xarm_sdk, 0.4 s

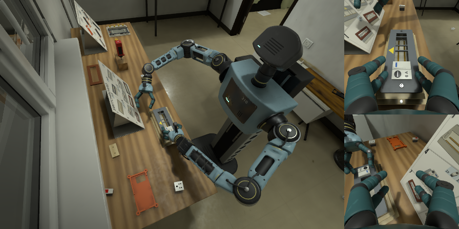R 518 -263 149, 36 77 -53, 90 -43 0, 58, tips 19 -37 131, 19 37 131, -19 37 131, -19 -37 131. L 413 -99 81, 0 -82 -57, -100 0 0, 65, tips 19 41 131, 19 -40 131, -19 -38 131, -19 38 131. Base. Camera 658 336 933, -28 -51 -81, -92 38 9
right.set_servo_cartesian([518.5, -262.7, 149.4, -179.8, -58.0, 64.6])
right.set_gripper_position(439)
right.move_thumb(18.8, -36.9, 131.0)
right.move_index(18.6, 37.0, 131.2)
right.move_middle(-18.6, 37.4, 131.2)
right.move_ring(-18.6, -36.9, 131.1)
left.set_servo_cartesian([413.5, -99.1, 81.1, 179.9, -55.3, -89.9])
left.set_gripper_position(492)
left.move_thumb(18.6, 40.6, 131.3)
left.move_index(18.6, -40.3, 131.1)
left.move_middle(-18.6, -37.9, 131.2)
left.move_ring(-18.6, 38.1, 131.1)
base.move(0.0, 0.0, 0.0)

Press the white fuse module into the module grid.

right.set_servo_cartesian([518.4, -262.5, 149.4, -179.8, -58.0, 64.7])
right.set_gripper_position(443)
right.move_thumb(18.8, -37.1, 131.0)
right.move_index(18.6, 36.6, 131.0)
right.move_ring(-18.6, -36.8, 131.2)
left.set_servo_cartesian([413.6, -99.9, 92.9, 179.9, -55.3, -89.9])
left.set_gripper_position(330)
left.move_thumb(18.6, 28.6, 131.3)
left.move_index(18.6, -28.3, 131.1)
left.move_middle(-18.6, -27.9, 131.3)
left.move_ring(-18.6, 28.1, 131.0)
base.move(-0.1, 0.1, 0.0)
